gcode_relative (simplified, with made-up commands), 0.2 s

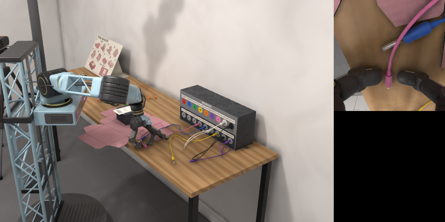R 511 4 5, 18 -22 -96, 87 49 5, 22, tips 0 -23 157, 30 125 157, 0 22 160, -30 125 157. Base. Camera 612 -1929 1112, 1 91 -42, 100 -1 0

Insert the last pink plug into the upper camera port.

G91 G1 X0.9 Y-1.1 Z0.1 A0.0 B0.0 C0.0 S12.7
M100 (thumb) 0.0 4.7 0.5
M100 (middle) 0.0 -4.1 0.0
